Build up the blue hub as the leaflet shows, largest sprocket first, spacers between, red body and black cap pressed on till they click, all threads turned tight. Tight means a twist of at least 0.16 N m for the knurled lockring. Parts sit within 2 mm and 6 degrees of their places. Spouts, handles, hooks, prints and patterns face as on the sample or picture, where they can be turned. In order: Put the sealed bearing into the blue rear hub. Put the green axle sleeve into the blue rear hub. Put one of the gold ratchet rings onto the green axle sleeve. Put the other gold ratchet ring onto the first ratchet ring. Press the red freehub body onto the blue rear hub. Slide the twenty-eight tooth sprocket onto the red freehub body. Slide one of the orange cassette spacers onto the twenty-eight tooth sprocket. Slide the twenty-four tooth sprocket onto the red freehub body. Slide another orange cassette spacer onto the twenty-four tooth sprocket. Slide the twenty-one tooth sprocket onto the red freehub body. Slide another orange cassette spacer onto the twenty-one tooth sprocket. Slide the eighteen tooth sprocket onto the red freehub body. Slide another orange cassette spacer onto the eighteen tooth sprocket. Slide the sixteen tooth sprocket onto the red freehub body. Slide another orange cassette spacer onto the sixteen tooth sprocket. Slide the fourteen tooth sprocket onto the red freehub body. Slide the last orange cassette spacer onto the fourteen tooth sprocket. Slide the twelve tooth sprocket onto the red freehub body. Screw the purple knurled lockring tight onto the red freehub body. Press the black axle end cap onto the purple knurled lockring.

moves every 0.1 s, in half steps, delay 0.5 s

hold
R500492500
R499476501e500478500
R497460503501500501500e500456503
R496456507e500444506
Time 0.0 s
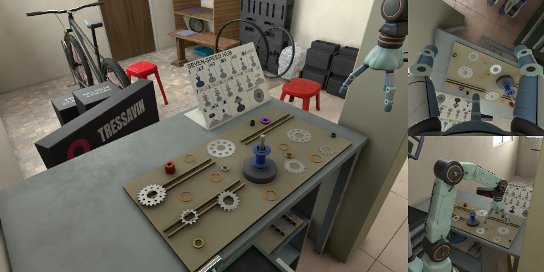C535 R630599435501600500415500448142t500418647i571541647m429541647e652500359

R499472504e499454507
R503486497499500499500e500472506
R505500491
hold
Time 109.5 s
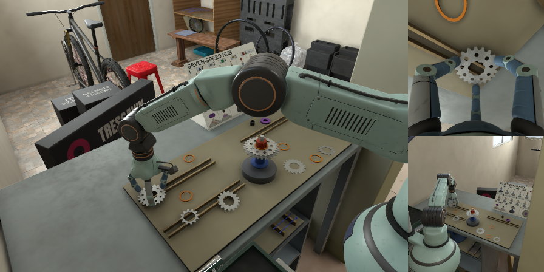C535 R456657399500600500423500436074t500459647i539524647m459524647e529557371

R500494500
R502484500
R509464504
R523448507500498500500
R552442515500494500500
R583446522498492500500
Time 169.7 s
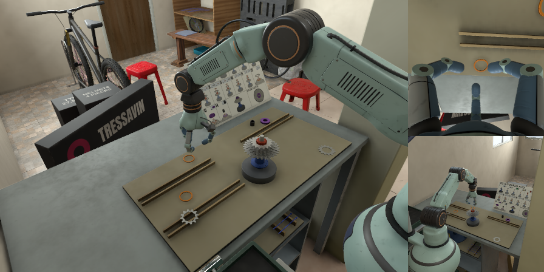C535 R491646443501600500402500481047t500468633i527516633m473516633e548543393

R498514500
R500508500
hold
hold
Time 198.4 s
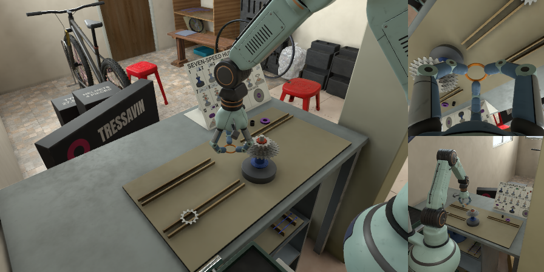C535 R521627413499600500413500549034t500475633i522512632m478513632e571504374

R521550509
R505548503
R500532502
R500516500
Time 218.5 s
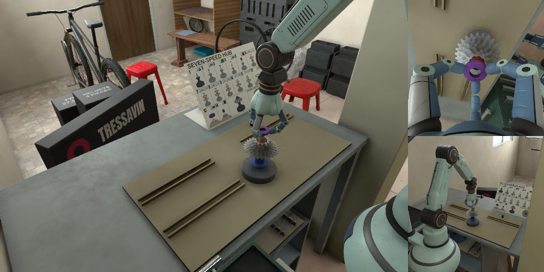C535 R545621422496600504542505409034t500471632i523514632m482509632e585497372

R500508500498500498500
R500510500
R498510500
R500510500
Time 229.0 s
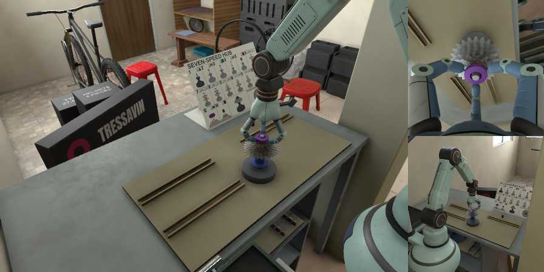C535 R546628423500600500488500401047t500469633i527516632m473516633e582501377

Rt500505496i492495495m512495494
Rt500512493i484490489m520490488
Rt500516491i480488485m523488484
R502500500500530500500i481489486m521489486
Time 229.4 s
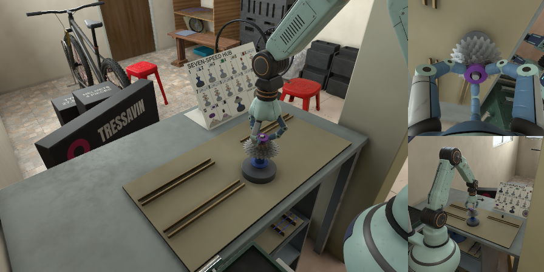C535 R545628423500600500542500409038t500473633i523513632m475513633e582501377

R502502500500574500500
R502502498500598500500
R502504498498604500500
R504504499498606500500
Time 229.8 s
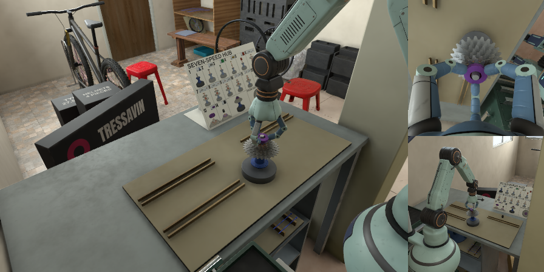C535 R545628423500600500542500409035t500474632i521512632m477512632e582501377

R504504499498608500500
R502504498500606500500
R502502498500606500500
R502504498498606502500
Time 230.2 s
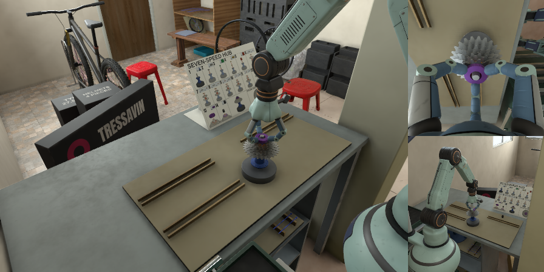C535 R545628423500600500499500400035t500474632i521513632m477512632e582501377

R502504498498604502500
R502504498500604500500
R502504498500606500500
R503504497498608500500
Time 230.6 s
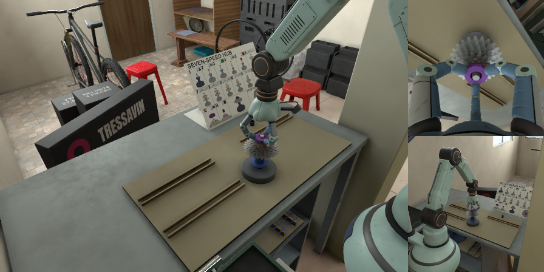C535 R545628423500600501429500430035t500475632i521513631m477512632e582501377

R502504498498606500500
R502504498500606500500
R500504498500606502500
R500502498500606502500
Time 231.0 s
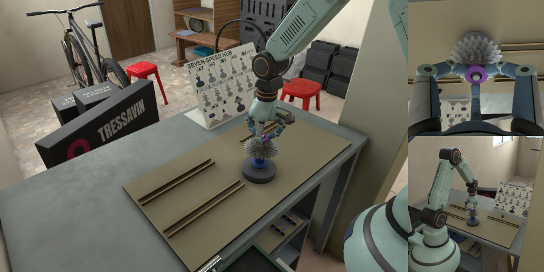C535 R545628423500600501400500499035t500475632i521513632m477513632e582501377

R500502498498606500500
R500504498498606500500
R500504498500608500500
R502504498500606500500
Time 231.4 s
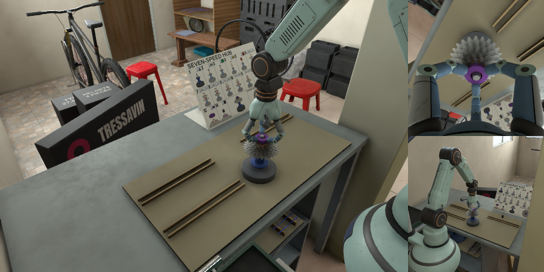C535 R545628423501600500429500570035t500475632i522513632m477513632e581501377

R502504500500606500500t500514492i479489486m519487487
R500502500500606500500
R500504500500606500500
R502504500500606500500
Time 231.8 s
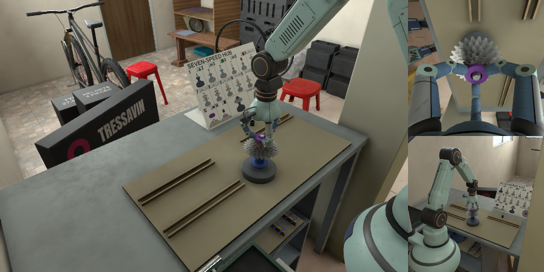C535 R545628423500600499499501600035t500475632i522513632m477513632e581501377

R502504500500606500500
R502502500500608500500
R502502500500606500500
R502504500498606500500
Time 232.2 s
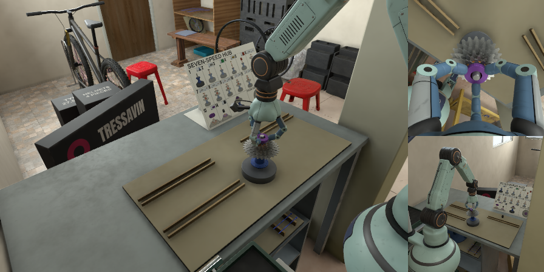C535 R545628423500600500562500579035t500475632i522512632m478513632e581501377

R502504500498604500500
R502504500500574500500
R502504498500534500500
hold
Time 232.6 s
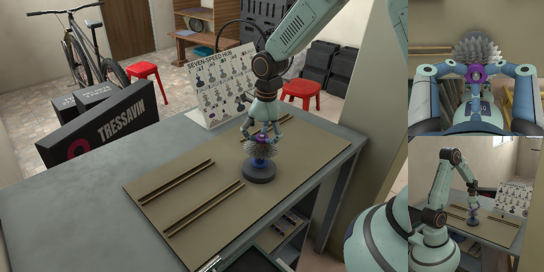C535 R545628423500600500599500512035t500475632i522512632m477512632e581501377

hold
R500500500500500500500t500510495i486493492m514491493
Rt500502499i496498499m504498499
Rt500498500i501501500m499501500
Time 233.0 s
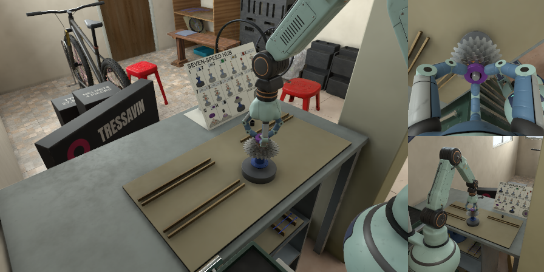C535 R545628423499600500581500441035t500474632i521512632m477512632e582501377

Rt500496500i503502500m497502500
Rt500495500i504502500m496503500
hold
Ri503501500m499501500
Ri502501500m500501500
hold
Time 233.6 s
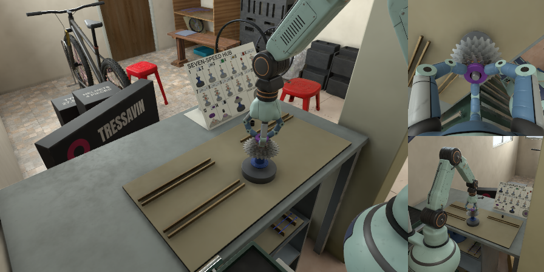C535 R545628423499600500576500435037t500473632i522513632m476512633e582501377

R502500500500500498500
R502498500500488498500m500501500
R500498500500448498500
R500500500500414500500
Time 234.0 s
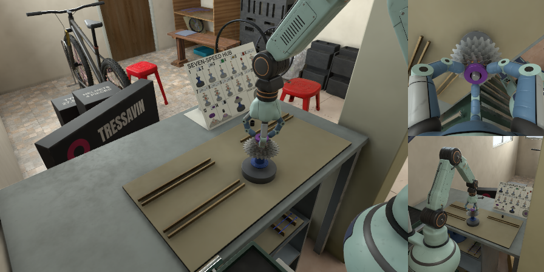C535 R545628423499600500576500435046t500469632i526515632m472514633e582501377

R500502500500400500500
R500500500500396500500
R500500498500394500500
R500500500502396500500
R500500500502396500500
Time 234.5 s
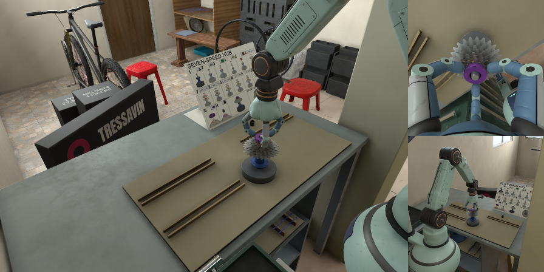C535 R546628423500600500586500449047t500468632i527515632m473515633e582501377

R500500500500396500500
R500500500500398500500
R500500500500398500500
R500500500500398500500
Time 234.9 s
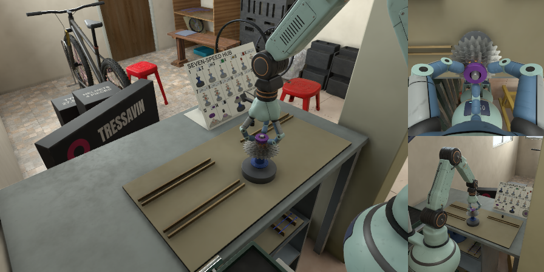C535 R546628423500600500597500523047t500468632i527515632m473516633e582501377

R500500500500398500500
R500500500502396500500
R500500500502394500500
R500500500500396498500
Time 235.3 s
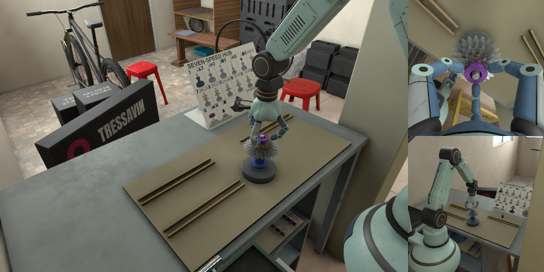C535 R546628423500600500553500585047t500468632i527515632m473516633e582501377

R500500500500396498500
R500502500500396500500
R500500500500398500500
R500500500500398500500
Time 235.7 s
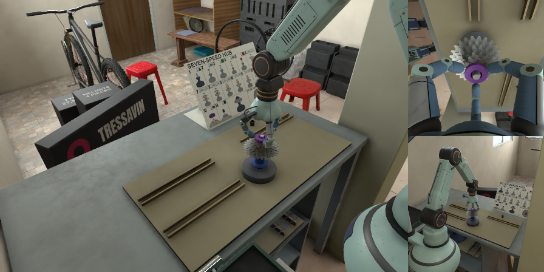C535 R545628423499600500479499598047t500468632i527515632m473516633e582501377

R500500500500396500500
R500500500502396500500
R500500500502396500500
R500500500500398498500
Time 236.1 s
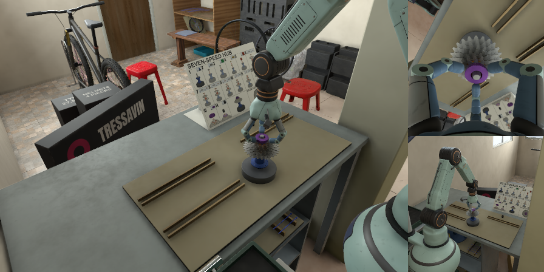C535 R545628423500600500421500562047t500468632i527515632m473516633e582501377

R500500500500396498500
R500500500500396500500
R500500500500398500500
R500500500502396500500
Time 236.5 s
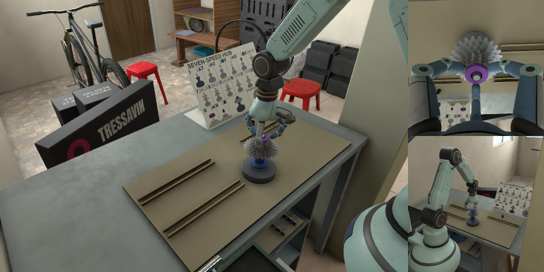C535 R545628423499600500402499479047t500468632i527515632m473516633e582501377

R500500500502396500500t500504500i496498500m504497500
R500500500500398500500
R500500500500410500500m504498500
R500500500500448500500t500506500i496498500m500501499
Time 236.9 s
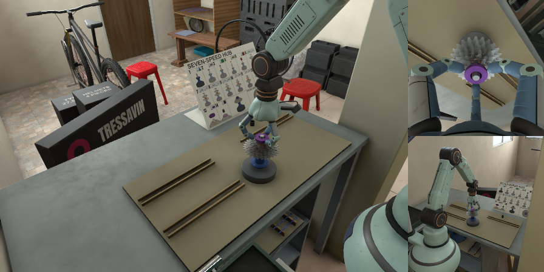C535 R545628423500600499437500422047t500468632i527515632m473516633e582501377

R500500500500484500500i501500500
Rt500500499i499499499m502499499
Rt500505496i491494494m511494495
Rt500511493i483489489m518490489
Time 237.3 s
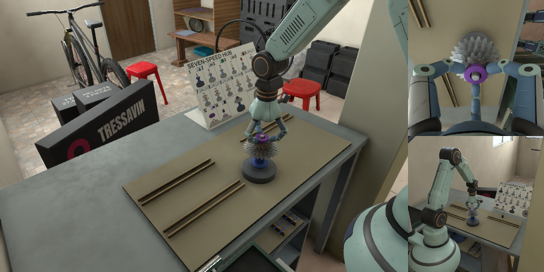C535 R545628423500600500519500402041t500471632i524514632m475514633e581501377

Rt500512494i483489490m517490490
R500500500500512500500t500510495i487492492m514492492
R500504500500552500500
R502508500500588500500
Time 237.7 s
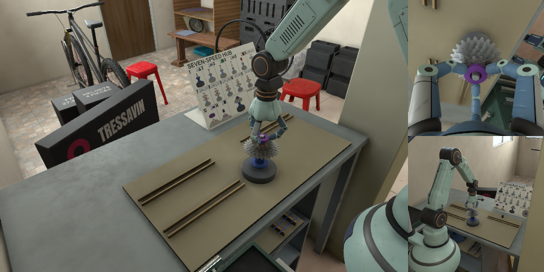C535 R545628423500600500541499409038t500474633i523514632m475514632e581501377

R502510500500604500500t500512494i485491491m515491491
R500510500498606500500t500513493i483490490m517490489
R500510500498606500500t500515492i481489488m519488487
R502510500498606500500
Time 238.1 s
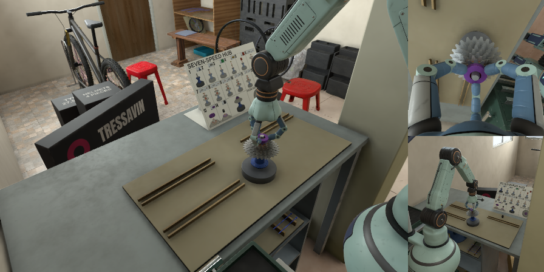C535 R545628423500600500538500408035t500474632i522513631m478513632e581501377

R502510500498606500500i481488488
R500510500498606500500
R500508500498606500500
R502508500498606500500
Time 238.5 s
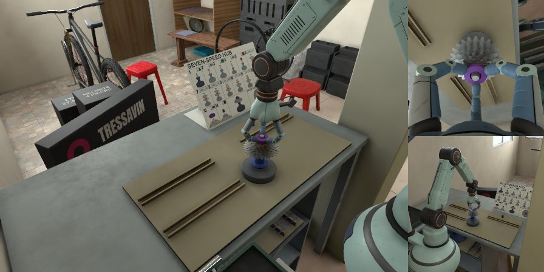C535 R545628423500600500478500403035t500474632i522513631m478513631e581501377

R502510500498606500500
R502510500498606500500
R502508500498606500500
R502508498498606500500
